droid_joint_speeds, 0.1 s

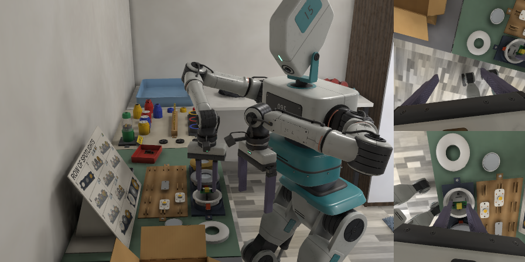R joints 109 20 -112 103 -76 72 24, 417 -52 82, 1 0 -100, 80 -60 1, 42. L joints 103 52 -88 118 103 -97 66, 388 209 169, 0 0 -100, 0 -100 0, 128. Torso joints 296. Base. Camera 980 1077 778, -39 -85 -36, -90 43 -1

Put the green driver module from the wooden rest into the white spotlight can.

[-0.01, 0.00, -0.01, 0.01, -0.02, -0.01, 0.01, 0.71, 0.00, 0.00, 0.00, 0.00, 0.00, 0.00, 0.00, 0.00, 0.000, 0.000, 0.000, 0.00]
